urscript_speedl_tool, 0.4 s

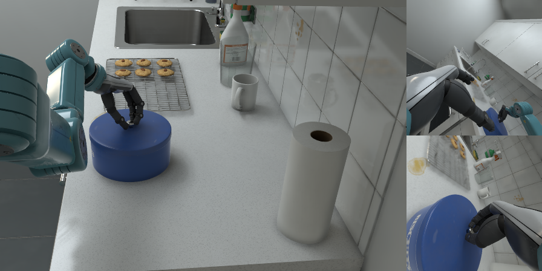R -150 591 1011, 34 92 -18, 61 -7 79, 12, tips 16 33 124, 21 62 125, 5 60 125. L -633 475 909, 99 -3 11, 11 -3 -99, 96, tips 15 12 123, 21 -106 124, 4 -106 125. Camera 1612, 3 52 85, 100 -5 0

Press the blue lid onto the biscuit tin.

speedl(in_tool([0.009, -0.002, 0.023, 0.00, 0.00, 0.00]), a=5) # right
rq_move(255) # right
set_thumb([0.000, 0.000, 0.000]) # right
set_index([0.000, 0.000, 0.000]) # right
set_middle([0.000, 0.000, 0.000]) # right
speedl(in_tool([0.000, 0.000, 0.000, 0.00, 0.00, 0.00]), a=5) # left
rq_move(0) # left
set_thumb([0.000, 0.000, 0.000]) # left
set_index([0.000, 0.000, 0.000]) # left
set_middle([0.000, 0.000, 0.000]) # left
